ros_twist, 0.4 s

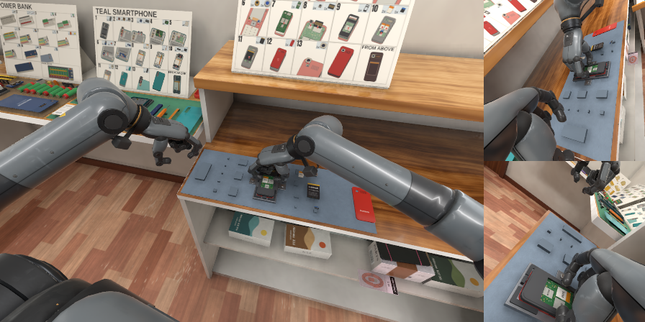R 531 118 17, 1 1 -100, -2 100 1, 16, tips 17 24 107, 26 69 108, 6 44 75, -13 40 67. L 429 339 110, 0 1 -100, -81 59 0, 25, tips 17 -18 108, 27 -75 109, 6 -44 75, -13 -40 67. Base. Camera 122 31 508, 65 27 -71, 39 -92 0

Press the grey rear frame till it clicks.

right_twist: {linear: {x: 0.000, y: -0.002, z: -0.015}, angular: {x: 0.00, y: 0.00, z: 0.00}}
right_gripper: {position: 0.011}
right_thumb: {thumb_x: 0.000, thumb_y: 0.010, thumb_z: -0.004}
right_index: {index_x: -0.001, index_y: -0.009, index_z: -0.004}
right_middle: {middle_x: 0.000, middle_y: 0.001, middle_z: -0.006}
right_ring: {ring_x: 0.000, ring_y: 0.000, ring_z: -0.004}
left_twist: {linear: {x: 0.000, y: 0.000, z: 0.000}, angular: {x: 0.00, y: 0.00, z: 0.00}}
left_gripper: {position: 0.025}
left_thumb: {thumb_x: 0.000, thumb_y: 0.000, thumb_z: 0.000}
left_index: {index_x: 0.000, index_y: 0.000, index_z: 0.000}
left_middle: {middle_x: 0.000, middle_y: 0.000, middle_z: 0.000}
left_ring: {ring_x: 0.000, ring_y: 0.000, ring_z: 0.000}
cmd_vel: {linear: {x: 0.000, y: 0.000}, angular: {z: 0.000}}
